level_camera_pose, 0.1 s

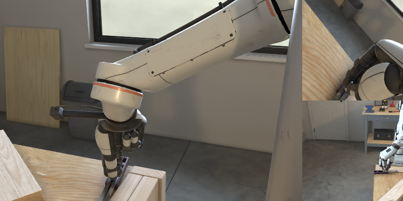R -92 434 668, -2 100 1, -9 -1 100, 0, tips 21 60 175, 33 71 177, 8 69 175, -14 61 79, -31 59 72. Camera 475, 0 36 93, 100 0 0
R477608417498600501491499600000t500500500i500500500m500500500r500500500l500500500

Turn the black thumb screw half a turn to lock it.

R477611417500600500531500595000t503521492i497490496m499492498l501500501
